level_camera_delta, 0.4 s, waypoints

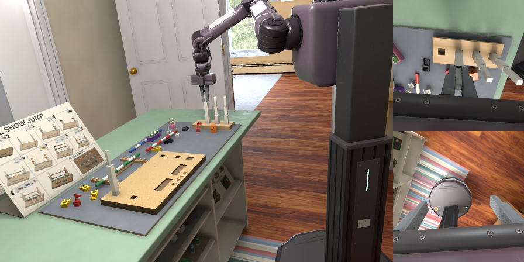R 554 280 1580, 0 100 0, 99 0 15, 110. L -2 405 1550, 0 100 0, 91 0 -41, 9. Base. Camera 1379, -4 34 94, 99 11 0

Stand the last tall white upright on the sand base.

R500500500500500500500 L497471495500500500491 B500500500
